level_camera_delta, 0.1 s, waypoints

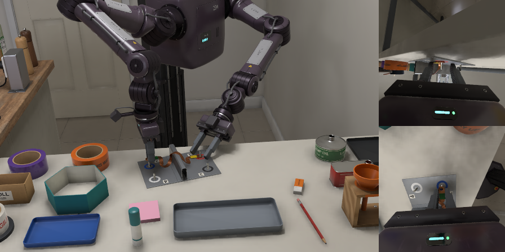R -148 684 1173, 0 100 0, -27 0 96, 15. L 0 704 1216, -54 51 -67, 78 1 -63, 42. Camera 723, -2 45 89, 100 5 0

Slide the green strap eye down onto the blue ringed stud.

R500500499500500500485 L501503500498500500500
